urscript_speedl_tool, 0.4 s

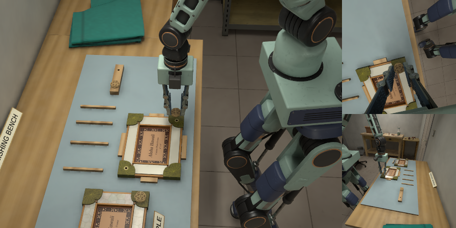R 5 956 895, 0 100 1, 100 0 -6, 27. Base. Camera 1037, -1 74 67, 100 1 0

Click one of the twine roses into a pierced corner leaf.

speedl(in_tool([-0.009, 0.006, 0.011, 0.01, -0.01, 0.02]), a=5)
rq_move(220)
set_base([0.000, 0.000, 0.000])
